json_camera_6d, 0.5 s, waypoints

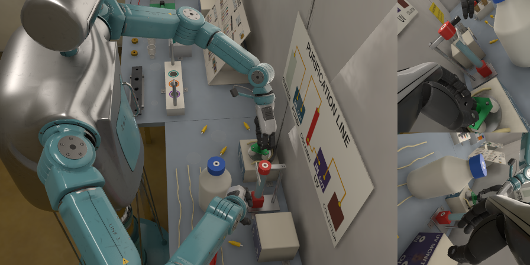R 131 219 1077, 46 57 68, 0 -77 64, 36, tips 15 21 125, 21 72 126, 4 71 125. L 206 29 1282, -1 64 77, -30 -74 61, 25, tips 16 -26 124, 22 -67 125, 4 -66 125. Base. Camera 1146, 1 -64 -77
{"right": {"position": [0.131, 0.219, 1.077], "rotation": [-0.887, 0.292, 0.358, 0.005, -0.769, 0.639], "gripper": 0.036, "thumb": [0.015, 0.021, 0.125], "index": [0.021, 0.072, 0.126], "middle": [0.004, 0.071, 0.125]}, "left": {"position": [0.206, 0.029, 1.282], "rotation": [-0.955, 0.224, -0.194, -0.296, -0.738, 0.606], "gripper": 0.025, "thumb": [0.016, -0.026, 0.124], "index": [0.022, -0.067, 0.125], "middle": [0.004, -0.066, 0.125]}, "base": [0.000, 0.000, 0.000]}

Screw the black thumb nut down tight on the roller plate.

{"right": {"position": [0.131, 0.219, 1.077], "rotation": [-0.887, 0.292, 0.359, 0.005, -0.769, 0.639], "gripper": 0.036, "thumb": [0.015, 0.021, 0.125], "index": [0.021, 0.072, 0.126], "middle": [0.004, 0.072, 0.125]}, "left": {"position": [0.205, 0.030, 1.282], "rotation": [-0.595, 0.616, -0.517, -0.804, -0.465, 0.371], "gripper": 0.036, "thumb": [0.016, -0.021, 0.124], "index": [0.022, -0.073, 0.126], "middle": [0.004, -0.072, 0.125]}, "base": [0.000, 0.000, 0.000]}
